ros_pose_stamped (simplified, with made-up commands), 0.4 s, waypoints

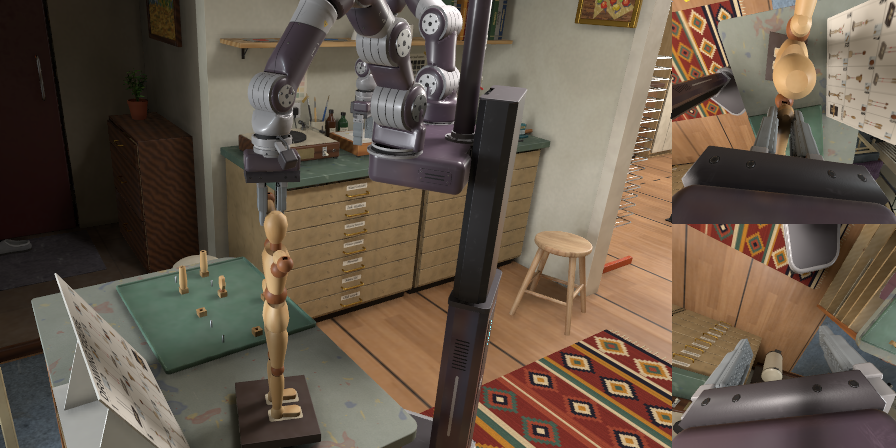R 306 -277 359, 0 0 -100, 0 100 0, 94. L 170 579 411, 0 2 -100, 81 58 1, 21. Base. Camera -294 1412 799, 35 -86 -39, -92 -39 4
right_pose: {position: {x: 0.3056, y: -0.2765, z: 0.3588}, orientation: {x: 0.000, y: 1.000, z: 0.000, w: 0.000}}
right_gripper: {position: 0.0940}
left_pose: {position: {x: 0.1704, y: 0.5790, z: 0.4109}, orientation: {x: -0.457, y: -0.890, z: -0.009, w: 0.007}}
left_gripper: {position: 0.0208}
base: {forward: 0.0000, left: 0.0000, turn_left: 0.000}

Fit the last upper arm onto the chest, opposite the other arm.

right_pose: {position: {x: 0.3054, y: -0.2765, z: 0.3588}, orientation: {x: 0.000, y: 1.000, z: 0.000, w: 0.001}}
left_pose: {position: {x: 0.1704, y: 0.5791, z: 0.4013}, orientation: {x: -0.453, y: -0.891, z: -0.018, w: 0.002}}
left_gripper: {position: 0.0100}
base: {forward: -0.0002, left: 0.0000, turn_left: 0.000}
